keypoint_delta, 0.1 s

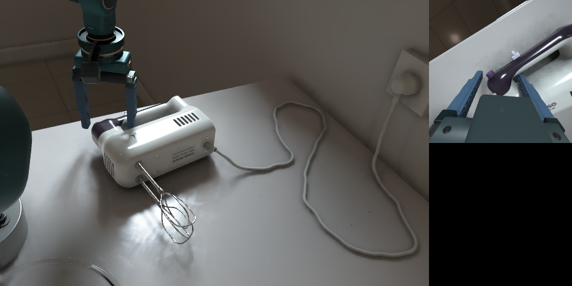R -146 483 612, 0 100 0, 100 0 -10, 70. Camera 534, 6 64 77, 100 -9 0

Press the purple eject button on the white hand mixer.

R500512500495500500504500500
